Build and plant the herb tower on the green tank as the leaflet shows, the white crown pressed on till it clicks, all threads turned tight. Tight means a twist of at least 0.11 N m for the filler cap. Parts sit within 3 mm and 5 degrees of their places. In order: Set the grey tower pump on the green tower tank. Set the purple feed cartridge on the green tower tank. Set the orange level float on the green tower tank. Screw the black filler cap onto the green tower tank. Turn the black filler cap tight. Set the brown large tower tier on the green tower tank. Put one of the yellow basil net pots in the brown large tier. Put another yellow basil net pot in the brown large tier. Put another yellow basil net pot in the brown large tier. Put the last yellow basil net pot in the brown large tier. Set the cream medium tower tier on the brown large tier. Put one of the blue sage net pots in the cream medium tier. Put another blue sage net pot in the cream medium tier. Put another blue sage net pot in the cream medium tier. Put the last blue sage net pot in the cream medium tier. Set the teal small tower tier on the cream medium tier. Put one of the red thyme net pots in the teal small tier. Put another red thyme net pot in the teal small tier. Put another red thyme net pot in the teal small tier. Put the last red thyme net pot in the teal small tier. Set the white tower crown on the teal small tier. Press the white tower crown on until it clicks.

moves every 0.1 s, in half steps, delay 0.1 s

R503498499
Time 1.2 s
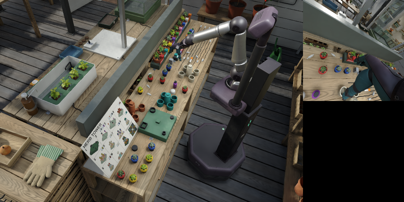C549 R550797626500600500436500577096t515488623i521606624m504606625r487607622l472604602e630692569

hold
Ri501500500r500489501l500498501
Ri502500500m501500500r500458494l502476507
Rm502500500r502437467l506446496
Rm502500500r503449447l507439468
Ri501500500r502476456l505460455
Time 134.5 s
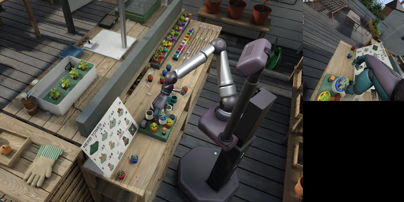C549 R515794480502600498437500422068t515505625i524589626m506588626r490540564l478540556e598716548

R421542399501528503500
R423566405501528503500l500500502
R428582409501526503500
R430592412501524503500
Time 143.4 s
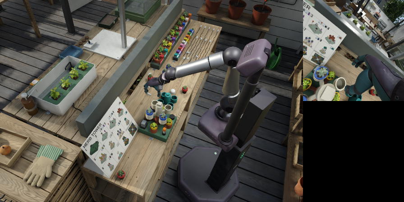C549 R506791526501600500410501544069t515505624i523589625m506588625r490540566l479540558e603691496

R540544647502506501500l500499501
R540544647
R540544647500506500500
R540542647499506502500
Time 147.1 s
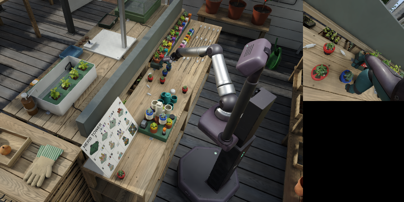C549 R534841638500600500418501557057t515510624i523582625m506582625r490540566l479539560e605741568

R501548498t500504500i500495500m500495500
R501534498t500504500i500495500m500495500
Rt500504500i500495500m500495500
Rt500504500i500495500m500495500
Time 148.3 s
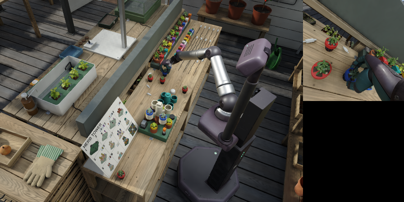C549 R534848638500600500418500557040t515518624i524573625m506574625r490540563l479540556e605745569

R501456498l500500498
R500424496t501512498r500500497l500500498
R500398487
R495386464m500494499r500501497l500501498
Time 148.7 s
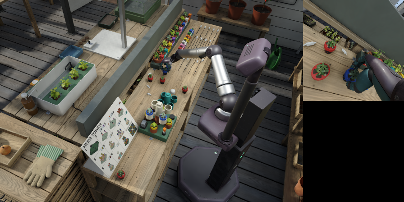C549 R534839638500600500418500557040t515517624i523572626m506573625r490540559l479540554e605739567

R488386435500498500500
R481406403500496500500
R477428379500494500500r499501498l500501498
R475446365500494500500
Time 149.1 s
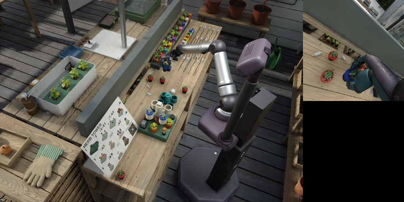C549 R531823626500600500417500555040t515517624i523572626m506573625r490541557l479541552e606724558

R474456358500494500500
R474458358500494500500
R474460358498494499500
R474460358498494499500
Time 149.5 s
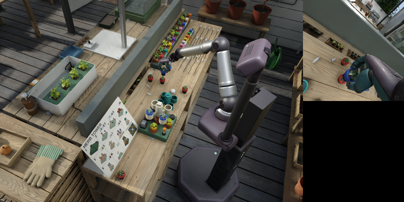C549 R527817604500600500415500553040t515517624i523572626m506573625r490542556l478542551e605711545

R474460358498494499500
R474460356500494500500
R474460356500492500500
R474460356
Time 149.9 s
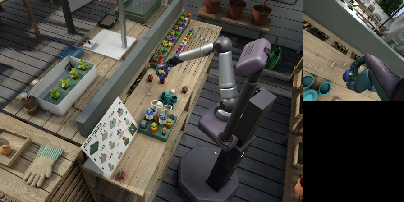C549 R522811581500600500413500550040t515517624i523572626m506573625r490542556l478542551e602701531

R475460358500494500500
R474460358498494499500
R474460358498494499500
R474460358500494500500
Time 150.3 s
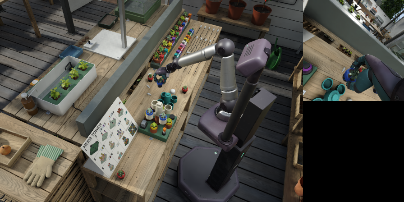C549 R518805559500600500412500547040t515517624i523572626m506573625r490542556l478542551e601695515

R475460358500494500500
R475458358500494500500
R475460360500494500500
R475464365497494501500
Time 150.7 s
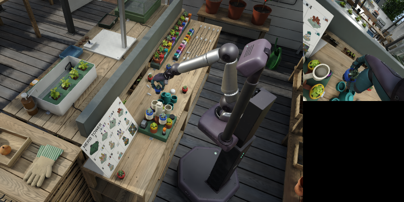C549 R513799537500600500410500544040t515517624i523572626m506573625r490542556l478542551e602691499

R478472377499494502500
R485494409
R493516444500496500500
R499522473
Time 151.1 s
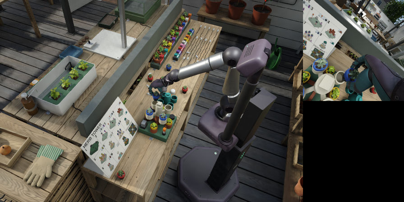C549 R510797521500600500409500542040t515517624i523572626m506573625r490542556l478542551e603690492

R501516489
hold
hold
hold
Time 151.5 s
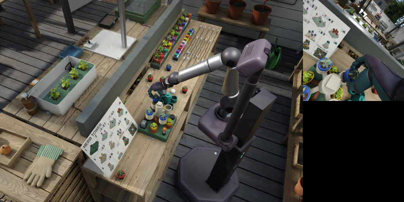C549 R510799520500600500409500541040t515517624i523572626m506573625r490542556l478542551e602691492

hold
hold
hold
R504498502
hold
hold
R504500502
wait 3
R502508501499502502500
R502522501
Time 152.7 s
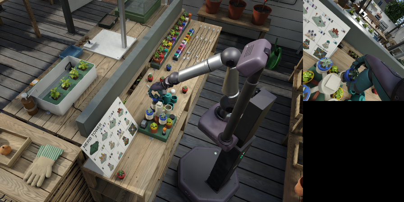C549 R510799520500600500409500541040t515517624i523572626m506573625r490542556l478542551e602691492

R502538501
R502546501
R502548501
R502544501
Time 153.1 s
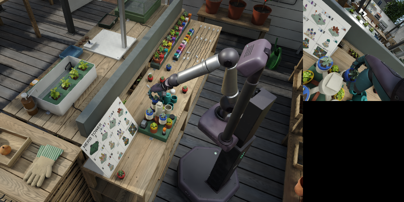C549 R510805520500600500409500542040t515517624i523572626m506573625r490542556l478542551e596692492

R502530501
hold
hold
hold
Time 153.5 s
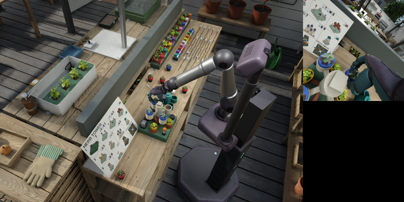C549 R510810520500600500409500542040t515517624i523572626m506573625r490542556l478542551e593693492

hold
R503498499t501506499i500497499m500497499
R503496499t500501500i500499500m500499500
Rt500498500i500502500m500502500
R503494499t500496500i500505500m500505500
R503478499t500490500i500513500m500512500r500499502l500499501
R505462504t500488500i500515500m500514500r500499506l501497503
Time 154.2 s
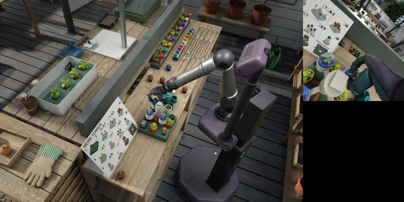C549 R510809520500600500409500542047t515514624i524576626m507576625r490542556l478542551e594693492

R511450529499508502500t500492500i500511500r500499505l500499504
R519452559500516500500t500497500i500504500l500499503
R525472593500524500500m500501500r500500502l500499506
R531494618500530500500r500500502
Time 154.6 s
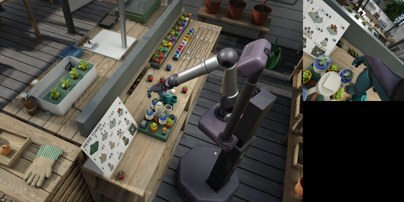C549 R511803525499600500411499546069t515505624i524589626m507589625r490541561l478540555e599691494

R537514634500534500500r500500502
R538522641500536500500r500500502
R539524644500538500500r500500502
R539526644500538500500r500500502
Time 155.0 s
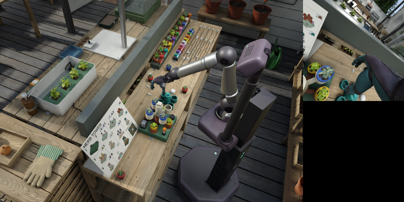C549 R516804545499600499421500561069t515505624i524588626m507589625r490541564l478539559e595693499

R540526642500536500500r500500502
R540526642502536501500
R540526642502536501500
R540526642502538501500
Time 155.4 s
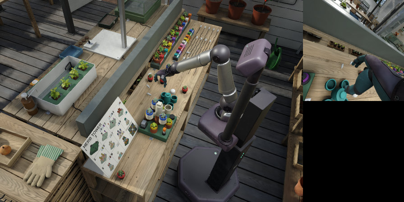C549 R522809568499600499435500576069t515505624i524588626m507589625r490540566l478539559e589697507

R540526642501538498500
R540526642501538498500
R538526641500536500500
R538526641502536501500
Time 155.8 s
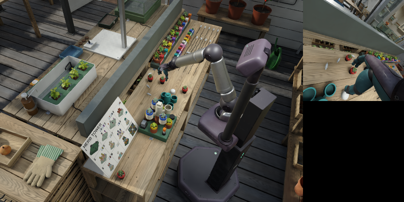C549 R527813590500600499451501587069t515505624i524588626m507589625r490540566l478539559e582703517

R540526642502536501500
R540526642502536501500
R538526641502536501500
R538526641500538500500
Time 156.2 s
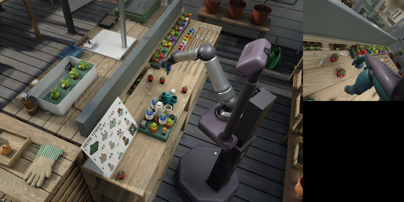C549 R533817613500600500469500595069t515505624i524588626m507589625r490540566l478539559e577712528

R538526641501538498500
R538526641501538498500
R538526641503536499500
R538528637502536501500
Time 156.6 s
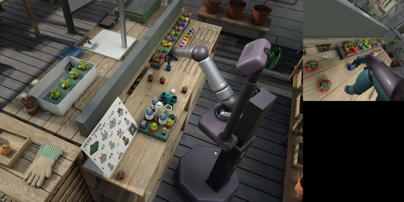C549 R538822635500600499489501599069t515505624i524588626m507589625r490540566l478539559e572725540

R533544619502530501500
R525560593502524501500
R517566559502516501500
R511560529
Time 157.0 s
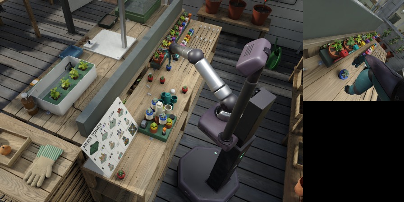C549 R543829653500600500505500600069t515505624i524588626m507589625r490540566l478539559e571740551

R505540509
hold
hold
hold
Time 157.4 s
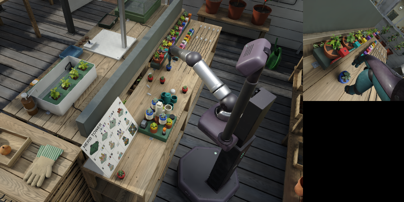C549 R544835656500600500508500600069t515505624i524588626m507589625r490540566l478539559e570744552

hold
hold
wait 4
R501514498t500505500i500496500m500495500
R501530498
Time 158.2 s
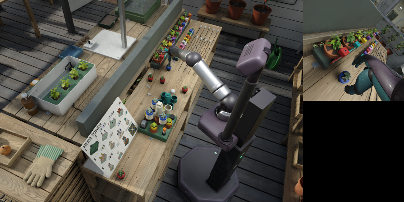C549 R544836656500600500508500600067t515506624i524588626m507588626r490540566l478539559e570745552

R499548497t500505500m500495500
R501556498t500504500i500496500m500495500
R501556498t500504500i500496500m500495500
R501550498t500504500i500496500m500495500
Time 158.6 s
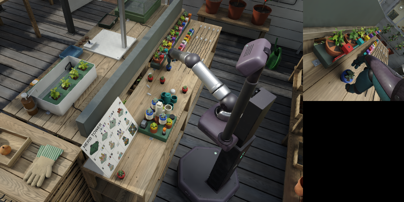C549 R543844656500600500508500600055t515511624i524582626m507581626r490540566l478539559e569750553

R501534498500500500500t500504500i500496500m500495500
R503518499t500504500i500495500m500495500
Rt500504500i500495500m500495500
R503500499t500504500i500494500m500494500
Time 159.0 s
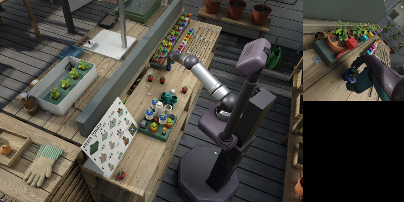C549 R543848656500600500508500600045t515516624i524577626m506575626r490540566l478539559e568753554

Rt499500500i500494500m500494500
Rt500499500i500494500m500500499
Rt500502499i500499499m500498499
Rt501509499i500499499m500497499r500500499l501501499
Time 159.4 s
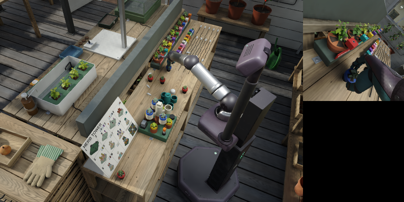C549 R543848656500600500508500600043t515514624i524572626m506573625r490540566l478539559e568753554

Rt501514498i499497499m500494499r500500497l501501497
R501496498t501514498i499495499
R501478498i499494499m500493498r500500497
R501456494500498500500t500512499r500500497l501500498
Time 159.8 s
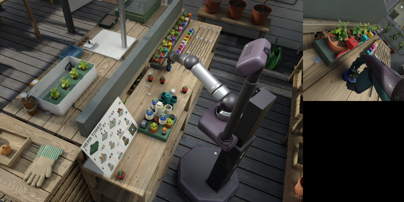C549 R543848655500600500508500600041t516517624i524573625m507573626r490540563l479540557e568752554

R499432473500494500500l501501498
R497420446500488500500r500500497l500500498
R494424409500482500500l500500498
R492436379500476500500r500501497l500500498
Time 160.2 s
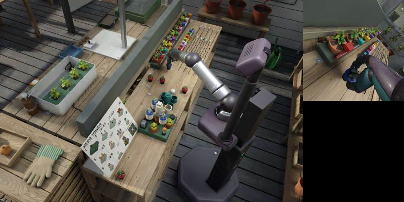C549 R543837649500600500503500600041t515517625i524573625m507572625r490540560l479540554e569740549

R492446362500472500500
R491452353500470500500t501512498r500501498l500501498
R490454350498470499500
R490454350498468499500r500501498
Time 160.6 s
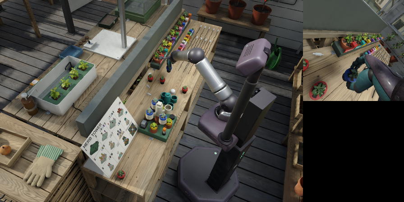C549 R541829627500600501488499599041t515517624i524573625m507572625r490541557l478541552e570722535

R490454350498468499500
R490454350498468499500
R490456350498470499500
R492456351497470501500
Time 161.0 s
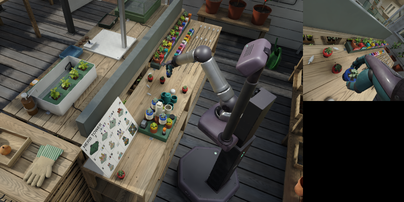C549 R539822604500600501471500596041t515517624i524573625m507572625r490542556l478541551e576709521

R492456351499470502500
R491454353500470500500
R492454351498470499500
R491454353498468499500
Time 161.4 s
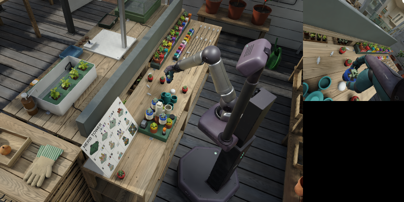C549 R537815581500600501456499590041t515517624i524573625m507572625r490542556l478541551e584699505

R491454353498468499500
R491454353500468500500
R492456351498470499500
R492456351498470499500
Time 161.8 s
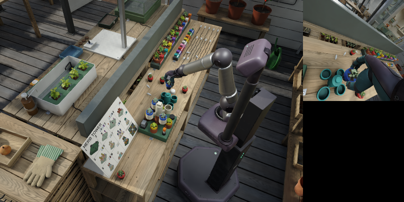C549 R535808558500600501441499581041t515517624i524573625m507572625r490542556l478541551e595693491

R492456351498470499500
R492454351497470501500e611478470
R492456351497468501500e618482502
R494456352500468500500
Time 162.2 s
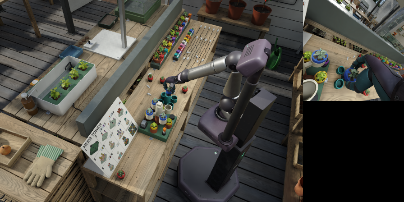C549 R534801534500600500429500570041t515517624i524573625m507572625r490542556l478541551e611689484

R493460358500470500500
R493466369500472500500
R495490403
R499514440500488500500
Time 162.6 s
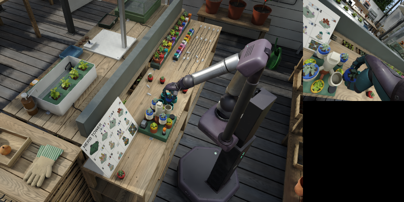C549 R532796514500600500419500559041t515517624i524573625m507572625r490542556l478541551e624688491

R500522471
hold
hold
hold
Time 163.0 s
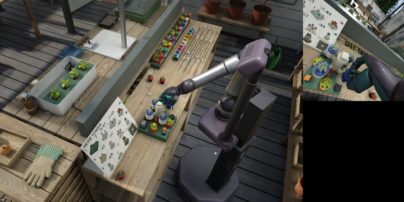C549 R532799510501600501418500557041t515517624i524573625m507572625r490542556l478541551e622688489

R504500502497500501500
hold
hold
hold
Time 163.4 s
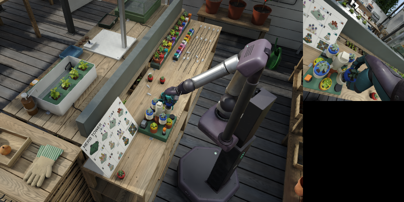C549 R532799510500600500418500557041t515517624i524573625m507572625r490542556l478541551e622688489

R501508503501500498500
R497520505
R497536505502498496500
R498550504m499492497r499501499l500501499
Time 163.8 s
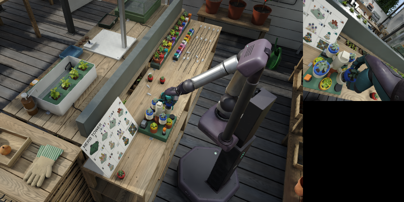C549 R532801511501600500418501557041t515517624i524573625m507572625r490542556l478541551e619688486

R502552501
R502548501500500500500
R503532499
R504518500
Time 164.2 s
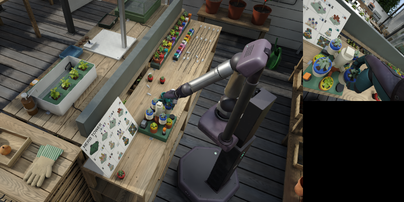C549 R532809511502600500417502556040t516517624i523573625m506572625r490543555l478542550e609690479

hold
hold
R502500501
hold
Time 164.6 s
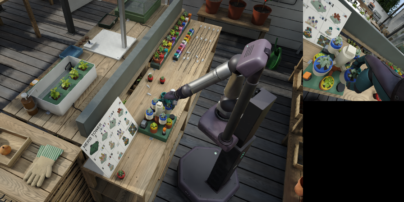C549 R532810511502600500417501556040t516517624i523573625m506572625r490543555l478542550e608690478

Rt500509499i500496500m500495499
R500498500t500503500i500499500m500498500
Rt500499500i500501500m500501500
R500496500t500497500i500503500m500503500
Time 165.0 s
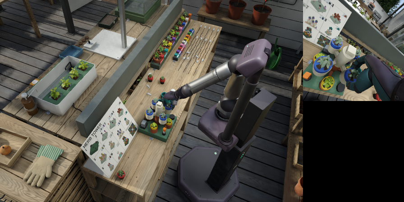C549 R532810511502600500417501556042t515515625i524573625m506572625r490543555l478542550e608690478

R500494500t500495500i500505500m500505500
R502478501t500486500i500515500m500516500r500498504l501498504
R502458505t500490500r500499503l500499503
R506438529t500494500r500498507l501498506
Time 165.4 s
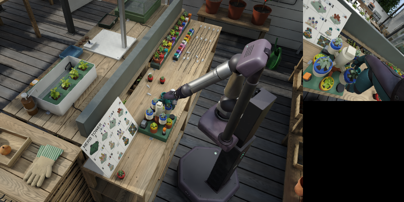C549 R531807511502600500417501556067t515505625i524586626m506586625r490541558l478540553e611689481

R509432557r500499504l500499502
R510460582t500501500l501498503
R511496595499500502500r500500502l501499503
R508526596
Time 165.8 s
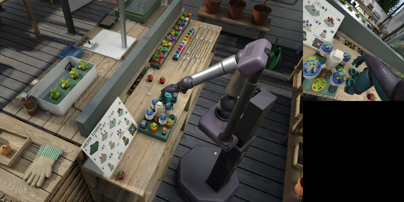C549 R533800521502600500417502556070t515504625i524589625m506589625r490540563l478539557e618688487

R508536587r500500502
R508538577r500500502
R509538566r500500502l500501501
R509540561
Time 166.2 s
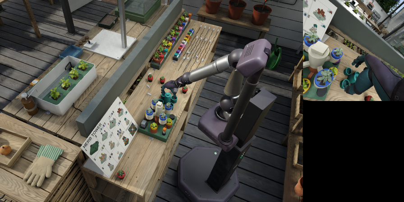C549 R533806533501600500417501556070t515505625i524589625m506589625r490540565l479539559e608689489

R509542561
R510548564
R509550566
R509554570
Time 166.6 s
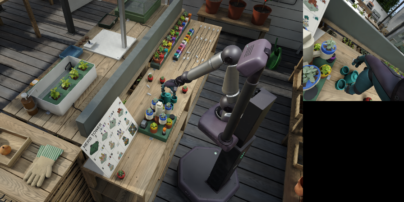C549 R534814543502600500417501556070t515505625i524589625m506589625r490540566l478539559e602691500

R509564579501500503500
R511568585
R510562578
R510548560499502502500
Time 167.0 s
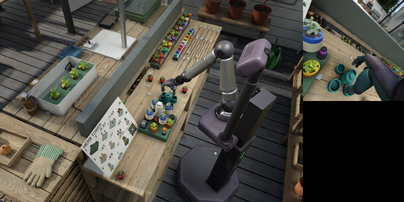C549 R535824555501600500417501556070t515505625i524589625m506589625r490540566l478539559e597696517

R505528536
hold
hold
hold
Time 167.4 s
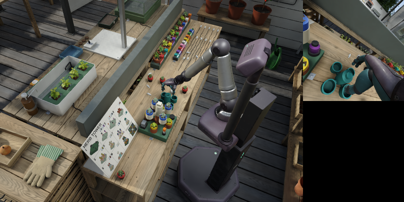C549 R536827560500600500418500557070t515505625i524589625m506589625r490540566l478539559e596699523

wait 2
R503512499t500501500i500498500m500498500
R502524501t500504500i500495500m500495500
R502540501
R502546501t500504500i500495500m501495500
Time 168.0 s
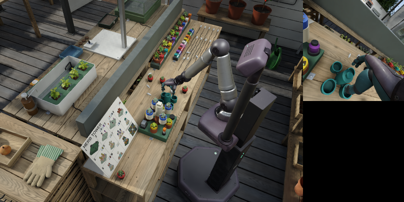C549 R536830560500600500418500557064t515507625i524586625m506586625r490540566l478539559e594701524

R503546499t500503500i500495500m501495500
R503540499t500503500i500495500m500495500
R504528500t500504500i500495500m500495500
Ri500495500m500495500
